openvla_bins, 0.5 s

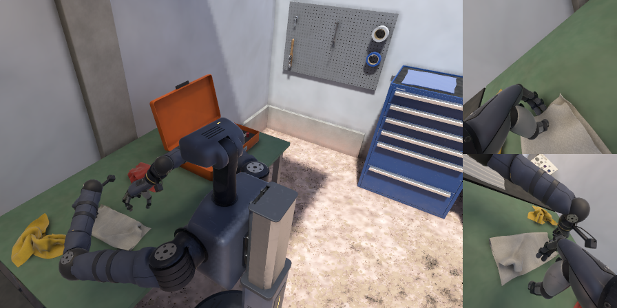R -377 215 1250, -9 82 56, -98 3 -20, 50, tips 15 14 125, 24 79 126, 6 80 125, -10 40 66, -21 39 59. L -605 261 1331, 3 83 56, 87 25 -43, 16, tips 15 -29 124, 24 -61 125, 7 -59 125, -10 -40 66, -21 -39 60. Base. Camera 1803, 1 -82 -58

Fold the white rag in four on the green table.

128 128 128 128 128 128 134 128 128 128 128 128 128 128 128 128 128 128 128 128 128 128 132 129 126 128 128 128 0 128 123 128 127 135 128 128 135 128 128 128 128 128 128 128 128 128 128
